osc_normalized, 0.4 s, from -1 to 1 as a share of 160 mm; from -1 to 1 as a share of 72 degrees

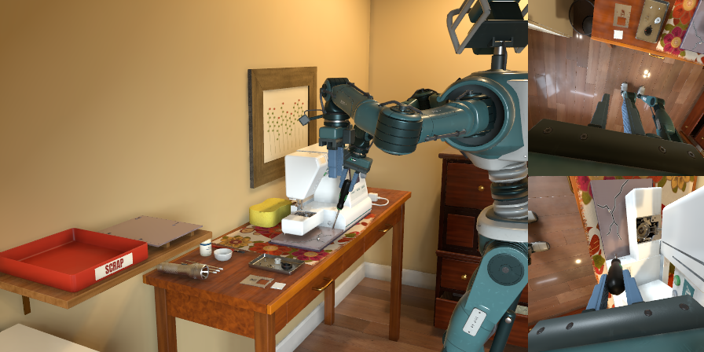R 510 -134 947, 30 -3 -95, 95 10 30, 25. L 356 328 1098, 0 0 -100, -1 -100 0, 23. Base. Camera -177 1588 1382, 50 -84 -21, -86 -51 -2

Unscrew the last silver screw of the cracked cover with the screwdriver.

[-0.002, -0.015, 0.021, 0.000, 0.000, 0.000, 1.00, 0.000, 0.000, 0.000, 0.000, 0.000, 0.000, 0.58, 0.000, 0.000, 0.000]
